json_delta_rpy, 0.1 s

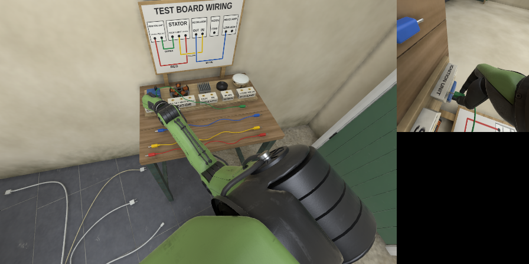R 691 -256 80, 69 -63 -36, 68 73 4, 2, tips 16 34 124, 16 57 125, 6 45 63, -10 43 56. Base. Camera 107 -46 613, 46 -37 -81, -63 -78 0

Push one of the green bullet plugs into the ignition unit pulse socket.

{"arm": {"position": {"x": -0.1, "y": -0.1, "z": -2.5}, "grip": 0.01}}
